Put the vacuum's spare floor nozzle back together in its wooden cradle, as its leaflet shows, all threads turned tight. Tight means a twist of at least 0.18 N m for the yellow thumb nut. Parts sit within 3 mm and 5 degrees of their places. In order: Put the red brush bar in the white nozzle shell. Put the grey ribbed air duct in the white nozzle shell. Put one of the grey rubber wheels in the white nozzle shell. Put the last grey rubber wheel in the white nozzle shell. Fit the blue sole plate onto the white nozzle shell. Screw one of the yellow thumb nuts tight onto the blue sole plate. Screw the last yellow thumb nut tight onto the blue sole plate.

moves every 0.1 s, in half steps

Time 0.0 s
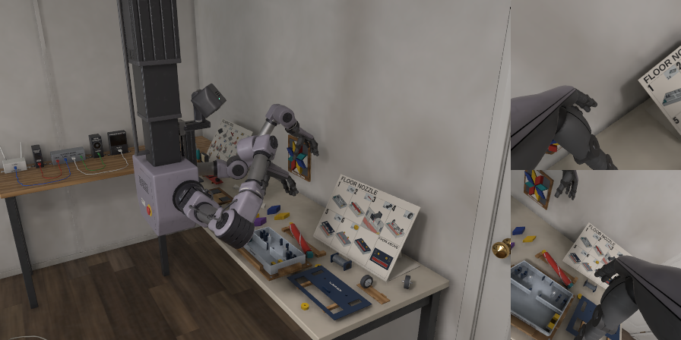C520 R511656616500600500587500549096t515488623i526605624m505606625r484606622l460602603e479647534 L549656726500600500413500451096t515512623i526395624m505394625r484394622l460398603e472667720

hold
R500498500 L500498500
R500492500e500492500 L500492500e500492500
R500484500e504488502 L500484500e500484500
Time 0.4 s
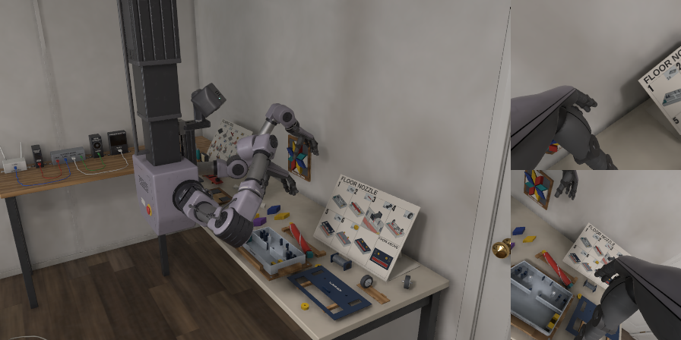C520 R511655616500600500587500549096t515488623i526605624m505606625r484606622l460602603e478646534 L549655726500600500413500451096t515512623i526395624m505394625r484394622l460398603e472667720

R500476500e504480502 L500476500e500476500
R500470500e500470500 L500470500e500470500
R500464500e500462500 L500464500e500462500
R500456502e492448499 L500456500e500456500
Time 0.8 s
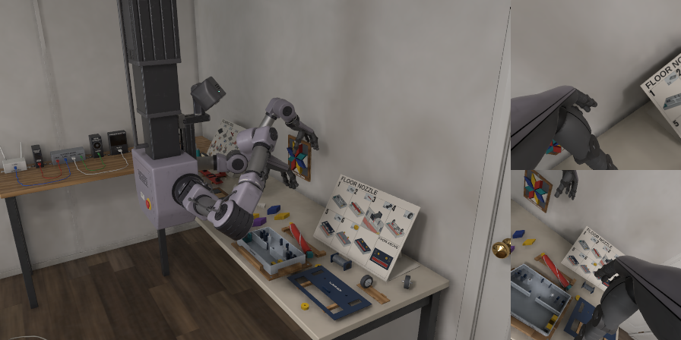C520 R511648616500600500587500549096t515488623i526605624m505606625r484606622l460602603e478640534 L549648726500600500413500451096t515512623i526395624m505394625r484394622l460398603e472660720

R500448502e481434496 L500450500e500450502
R500444500e473424495 L500444500e500444502
R500450500e486442497 L500450500e500450502
R500452500e494450499 L500452500e500452500
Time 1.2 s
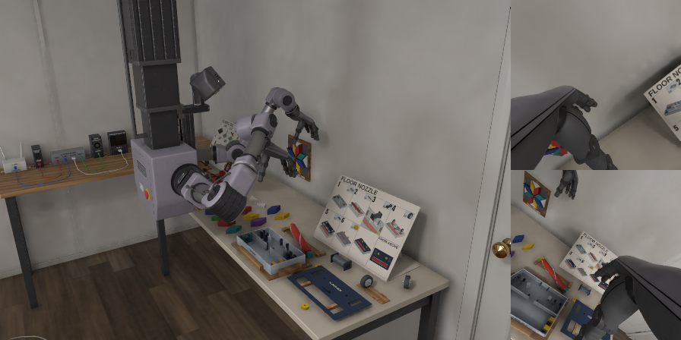C520 R511637616500600500587500549096t515488623i526605624m505606625r484606622l460602603e474625533 L549637726500600500413500451096t515512623i526395624m505394625r484394622l460398603e472649721

R500458502e502460500 L500460500e500458500
R500456500e500456500 L500456500e500456500
R500460500e506464501 L500460500e500460500
R500458500e500458500 L500458500e500458500
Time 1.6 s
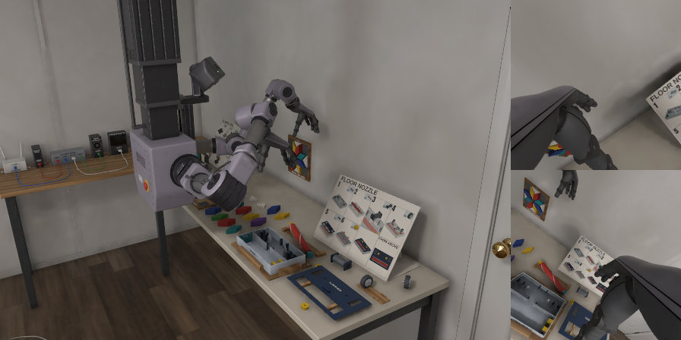C520 R511628616500600500587500549096t515488623i526605624m505606625r484606622l460602603e474617533 L549628726500600500413500451096t515512623i526395624m505394625r484394622l460398603e472640721

R500458500e502460500 L500458500e500458500
R500456500e498456500 L500456500e500456500
R500460502e502460500 L500460500e500460500
R500458500e502460500 L500458500e500458500
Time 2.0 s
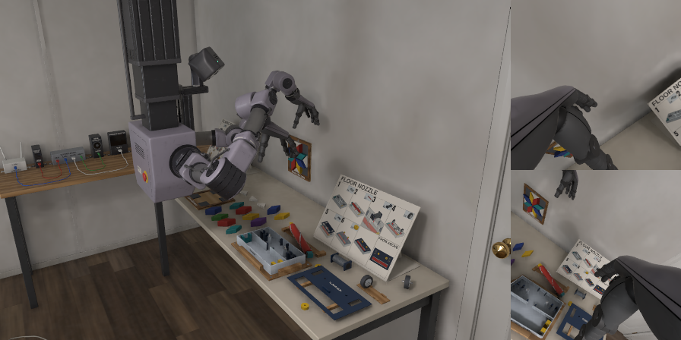C520 R511619616500600500587500549096t515488623i526605624m505606625r484606622l460602603e474607533 L549619726500600500413500451096t515512623i526395624m505394625r484394622l460398603e472631721

R500458500e500458500 L500458500e500456500
R500456500e498454500 L500456500e500456500
R500458500e504460500 L500458500e500458500
R500456500e502458500 L500456500e500456500
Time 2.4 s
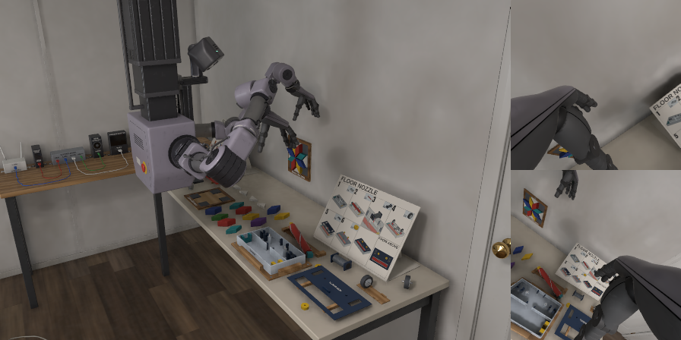C520 R511610616500600500587500549096t515488623i526605624m505606625r484606622l460602603e475599533 L549610726500600500413500451096t515512623i526395624m505394625r484394622l460398603e472622721

R500456500e502458500 L500456500e500456500
R500456500e498454500 L500456500e500456500
R500454500e496452500 L500454500e500454500
R500456500e500456500 L500456500e500456500
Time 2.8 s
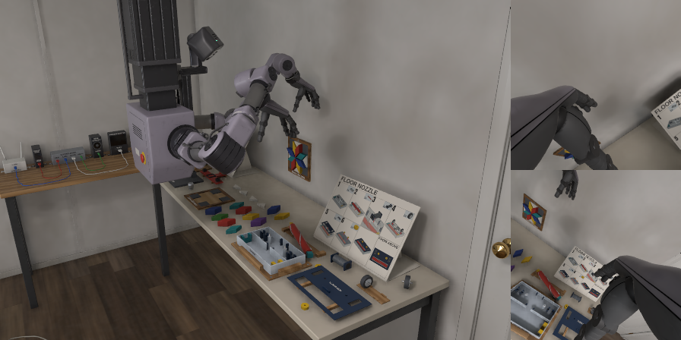C520 R511600616500600500587500549096t515488623i526605624m505606625r484606622l460602603e474589533 L549601726500600500413500451096t515512623i526395624m505394625r484394622l460398603e472613721

R500458500e504460500 L500458500e500458500
R500458500e500458500 L500458500e500458500
R500458500e502460500 L500458500e500458500
R500458500e502458500 L500458500e500458500
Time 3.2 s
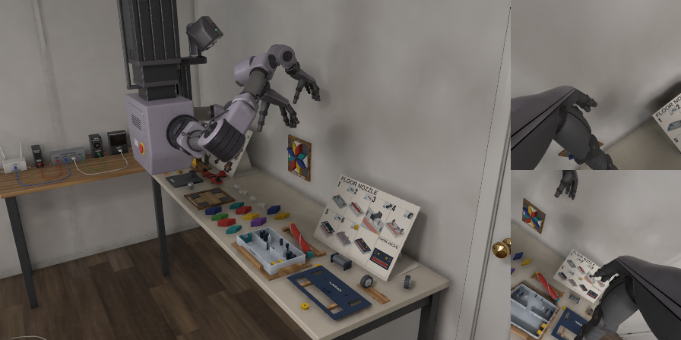C520 R511592616500600500587500549096t515488623i526605624m505606625r484606622l460602603e474580533 L549592726500600500413500451096t515512623i526395624m505394625r484394622l460398603e472604721

R500456500e498454500 L500456500e500456500
R500458500e500458500 L500458500e500458500
R500458500e500458500 L500458500e500458500
R500458500e502460500 L500458500e500458500
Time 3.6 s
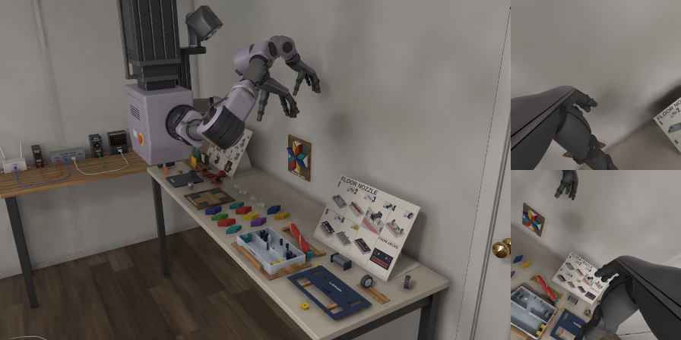C520 R511584616500600500587500549096t515488623i526605624m505606625r484606622l460602603e475572533 L549584726500600500413500451096t515512623i526395624m505394625r484394622l460398603e472595721

R502458500e500458500 L500458500e500458500
R500460502e504462500 L500460500e500460500
R500460500e510468501 L500460500e500460500
R500466500e527486505 L500466500e500466498
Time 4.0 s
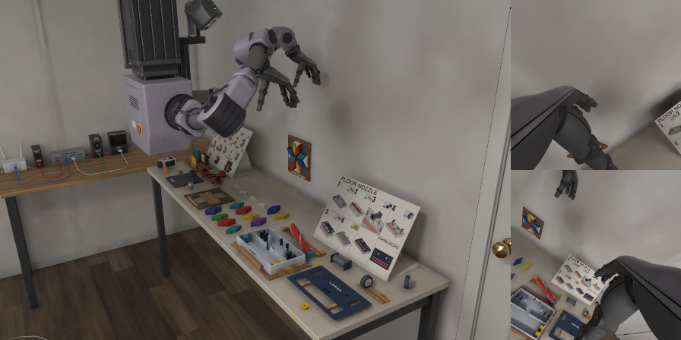C520 R511575616500600500587500549096t515488623i526605624m505606625r484606622l460602603e475564533 L549576726500600500413500451096t515512623i526395624m505394625r484394622l460398603e472586720

R500474500e527494505 L500476500e500476498
R500482500e512490503 L500484500
Re500490500 L500490500
hold
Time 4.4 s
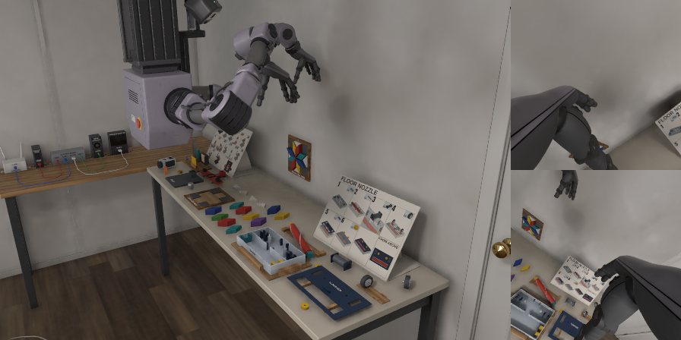C520 R511571616500600500587500549096t515488623i526605624m505606625r484606622l460602603e479562534 L549572726500600500413500451096t515512623i526395624m505394625r484394622l460398603e472583720

hold
hold
R500498500 L500498500
B498499506
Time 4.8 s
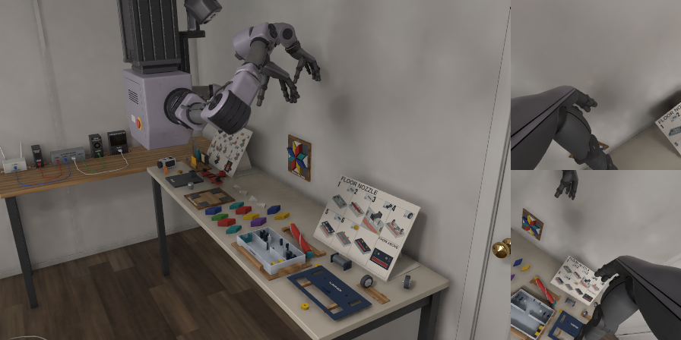C520 R511571616500600500587500549096t515488623i526605624m505606625r484606622l460602603e479562534 L549572726500600500413500451096t515512623i526395624m505394625r484394622l460398603e472583720

B495497516
B492495529
B489493541
B486491553
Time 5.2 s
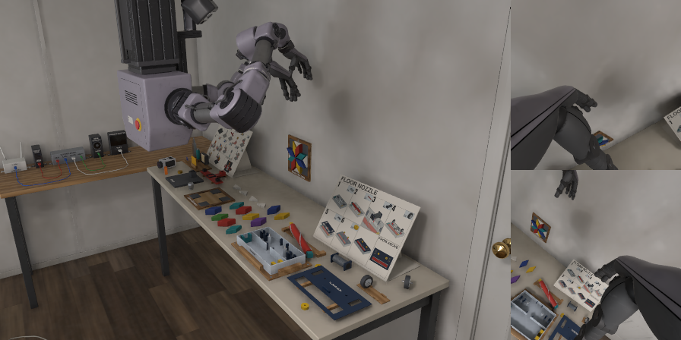C520 R512571622500600500582500557096t515488623i526605624m505606625r484606622l460602603e486561536 L540572736500600500418500443096t515512623i526395624m505394625r484394622l460398603e465583722

B483489562
B481487569
B479486575
B478485578
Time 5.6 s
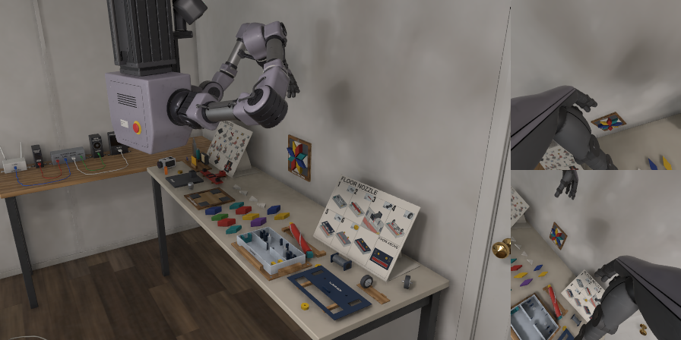C520 R513571636500600500569500573096t515488623i526605624m505606625r484606622l460602603e503561546 L516572752500600500431500427096t515512623i526395624m505394625r484394622l460398603e447583724

B479485579
B479485580
B480486575
B481487569
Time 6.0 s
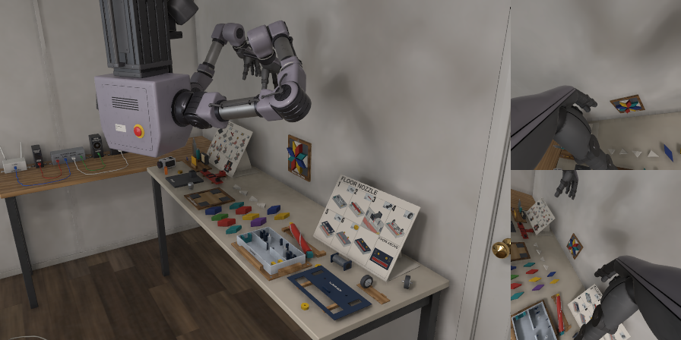C520 R510571651500600500551500586096t515488623i526605624m505606625r484606622l460602603e521561561 L487572765500600500449500414096t515512623i526395624m505394625r484394622l460398603e425583722

B483489562
B485491554
B488493543
B492494530
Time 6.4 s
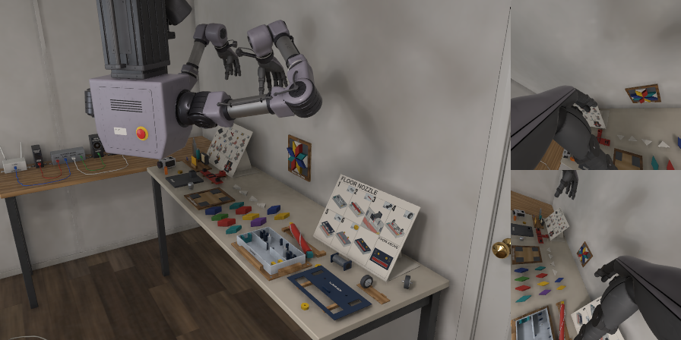C520 R506571660500600500537500593096t515488623i526605624m505606625r484606622l460602603e531561574 L467572769500600500463500407096t515512623i526395624m505394625r484394622l460398603e411583717

B495497518
hold
hold
hold
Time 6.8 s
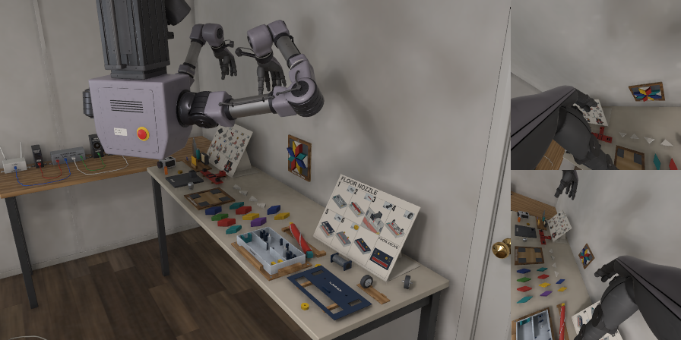C520 R505571661500600500535500593096t515488623i526605624m505606625r484606622l460602603e533561577 L464572770500600500465500406096t515512623i526395624m505394625r484394622l460398603e408582716

hold
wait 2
Rm500487500r500495501
Rm500461491r502472499l503485506
Rm500443468r505440477l510455501
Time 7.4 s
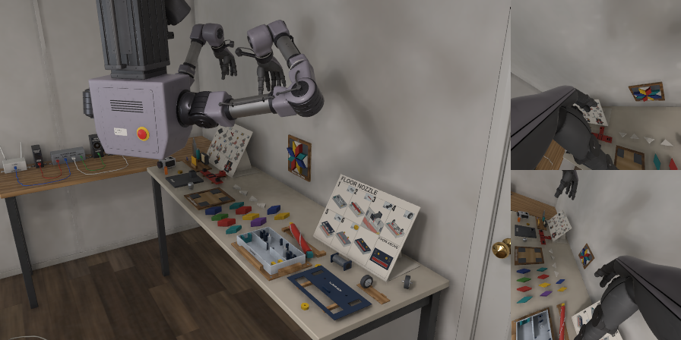C520 R505571661500600500536500593095t515488623i526605624m505591625r485598623l461599605e533561577 L464572770500600500465500407096t515512623i526395624m505394625r484394622l460398603e408582716

Ri500499500m500452453r504441451l513437477
Rm500476459r502465451l509453453
Rr500491467l504479459
Rr500500487l500498479
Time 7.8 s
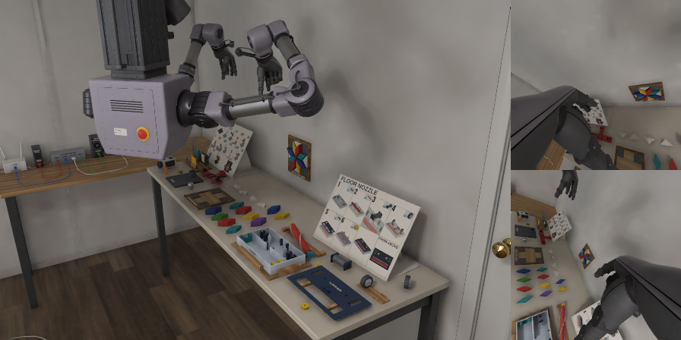C520 R505571661500600500536500593071t515488623i526604625m505544575r489540570l473537565e533561577 L464572770500600500465500407096t515512623i526395624m505394625r484394622l460398603e408582716

Rr500500494l500499494
R503504508499504506500t500502501i499493501l500501496
R513516527496512523500t500506501i499490501
R523532548494524539500t500509501i499488501
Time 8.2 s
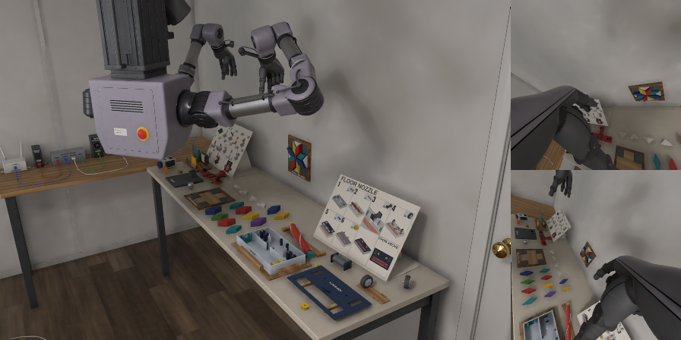C520 R506573664490599498540506591064t515490624i525596626m505544575r489540566l473537560e533560577 L464572770500600500465500406096t515512623i526395624m505394625r484394622l460398603e408582716

R531550567494536555500t500511501i499489500
R536568577491544563500t500511501i499489500
R538584578491546563500i499489500
R540596574488550562500t500504498i499489500
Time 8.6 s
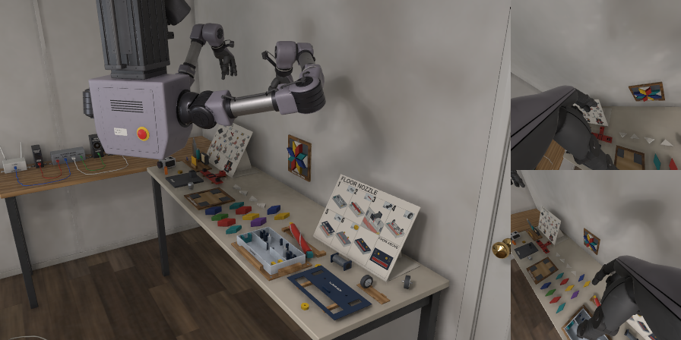C520 R512588680447585501557535574045t515503625i524583626m505544575r489540566l473537560e535561583 L464572770500600500465500407096t515512623i526395624m505394625r484394622l460398603e408582716

R537608568488552560500t500506499i499489500
R534618559488552558500t500509500i500495500
R527626549488552556500t500510500i500496500
R522632538490554553500t500511500
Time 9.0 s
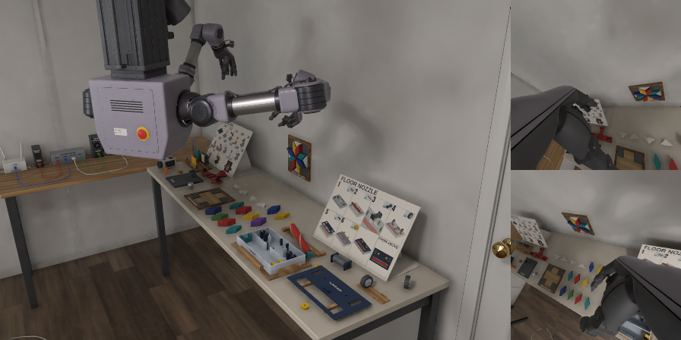C520 R517612692420557518558566547031t515513624i523574626m505544575r489540566l473537560e538563590 L464572770500600500465500406096t515512623i526395624m505394625r484394622l460398603e408582716

R517638528490556553500t500504500i500499500
R510638517493558553500t500505499i499491498m500500499r500500499l500500499
R507634507495562551500t500499500i500499500r500500501
R506628497497566549500t500502500r500500501
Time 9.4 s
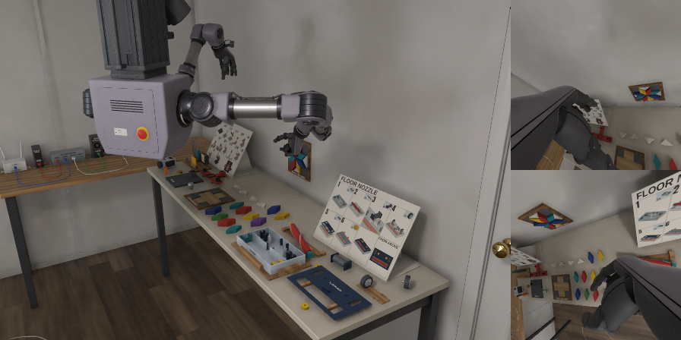C520 R519639696418527551542588521025t515517624i523570625m505544574r489540566l473537559e539573591 L464572770500600500465500407096t515512623i526395624m505394625r484394622l460398603e408582716

R509610489498568542500t500507500i500497500r500500499
R510596483500566536500t500503500i500502500r500500499
R514578476499562528500
R518560476498554520500r500500501
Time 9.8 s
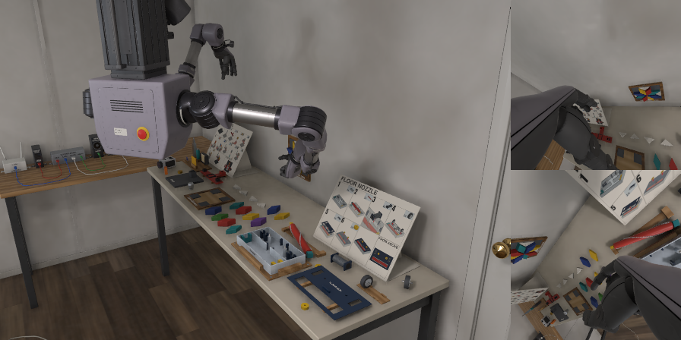C520 R523656693444510582525597505022t515521624i523572625m505544574r489540565l473537559e537584585 L464572770500600500465500407096t515512623i526395624m505394625r484394622l460398603e408582716

R516548476498550518500
R514540476494542515500
R511534475493538513500
R512530477493536511500
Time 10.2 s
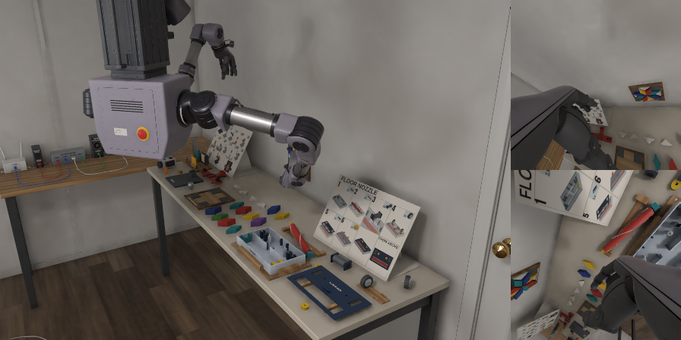C520 R527665689470509595514599495023t515520624i523573625m505544574r489540566l473537559e534590578 L464572770500600500465500407096t515512623i526395624m505394625r484394622l460398603e408582716

R514528476493538511500e478530466
R517538468488548515500e461556452
R511556453478560524500e439586440
R510562457471566533500e420618450
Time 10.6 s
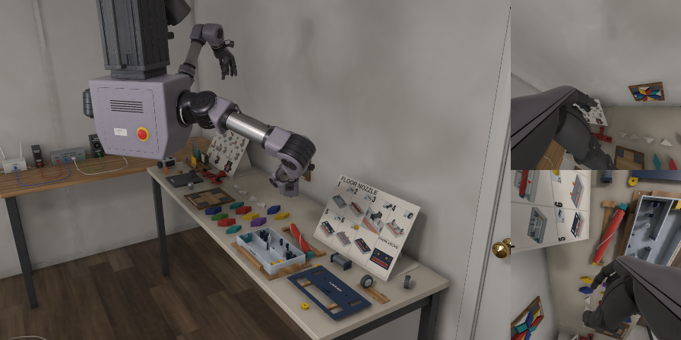C520 R532674681506519598496598481023t515520624i523573625m505544574r489540566l473537559e526601568 L464572770500600500465500407096t515512623i526395624m505394625r484394622l460398603e408582716

R507564469468566540500
R509566493470560543500
R521570510471560545500
R528574519471560545500
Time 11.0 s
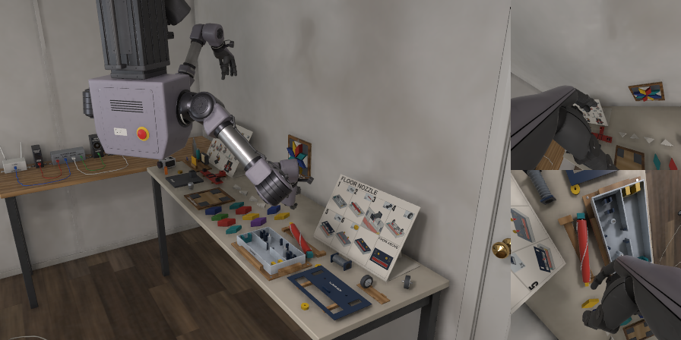C520 R536690679536546581456585471023t515520624i523573625m505544574r489540566l473537559e509630570 L464572770500600500465500407096t515512623i526395624m505394625r484394622l460398603e408582716

R532578521469560546500
R528580515464562544500
R519576510462560542500
R506572503458558539500
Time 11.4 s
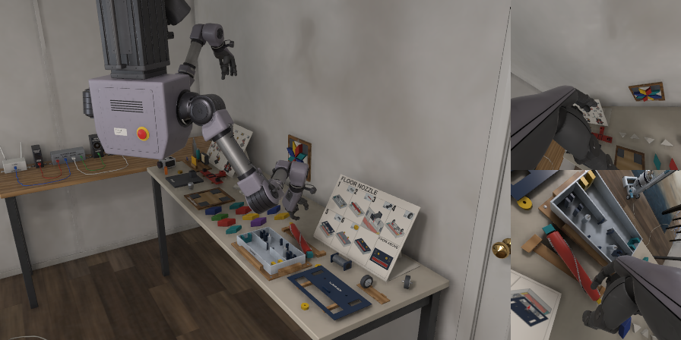C520 R541708680545576547422559479023t515520624i523573625m505544574r489540566l473537559e500649593 L464572770500600500465500406096t515512623i526395624m505394625r484394622l460398603e408582716

R496566498456556537500
R487552495461548530500
R487536493468534521500
R491520493479520512500
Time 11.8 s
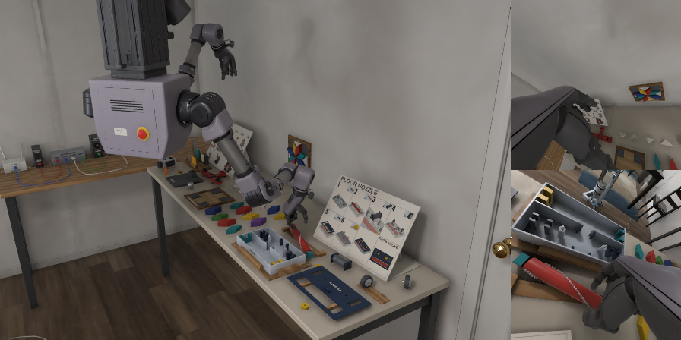C520 R539718678537592512408538493023t515520624i523573625m505544574r489540566l473537559e496653614 L464572770500600500465500406096t515512623i526395624m505394625r484394622l460398603e408582716

R496508496490510505500
R500504496496504500500
hold
hold
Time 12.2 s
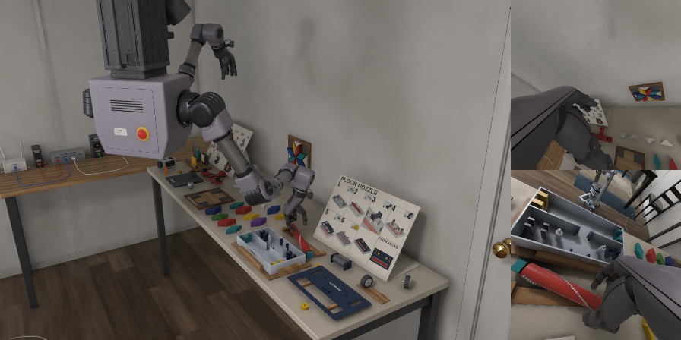C520 R538719678536593508407537495023t515520624i523573625m505544574r489540566l473537559e496653616 L464572770500600500465500407096t515512623i526395624m505394625r484394622l460398603e408582716

hold
hold
R499512494t500501500
R499526488i500499500
R496540482t500504500i500497500r500500499
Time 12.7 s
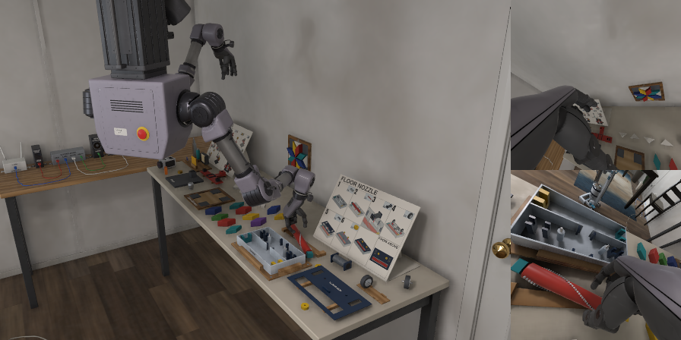C520 R538722676536593508407537495022t515521624i523573625m505544574r489540566l473537559e495653616 L464572770500600500465500407096t515512623i526395624m505394625r484394622l460398603e408582716

R498546482t499500500i500499500r500500499
R501544488r500500499
R506536495t500498500r500500501
R506526499r500500501
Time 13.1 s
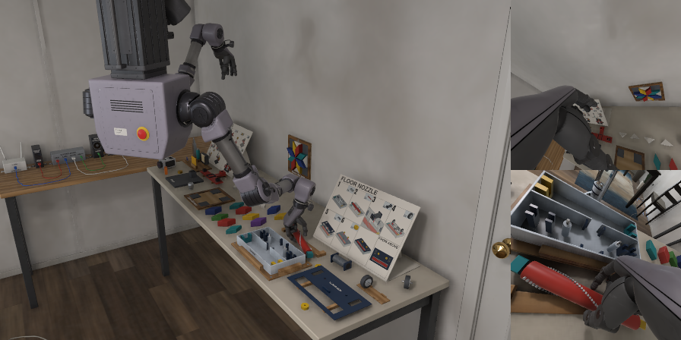C520 R539731674536593508407537494022t515521624i523572625m505544574r489540566l473537559e494654617 L464572770500600500465500406096t515512623i526395624m505394625r484394622l460398603e408582716

R504516502
hold
hold
hold
Rt500503500i500497500
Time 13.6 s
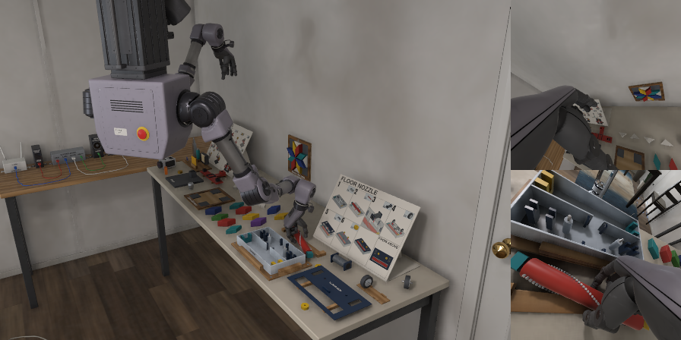C520 R539732674537593508407537494022t515520624i523572625m505544574r489540566l473537559e494654619 L464572770500600500465500407096t515512623i526395624m505394625r484394622l460398603e408582716

Rt500505500i500496500
Ri500496500
Rt500504500i500501500
Ri499496499r500500499
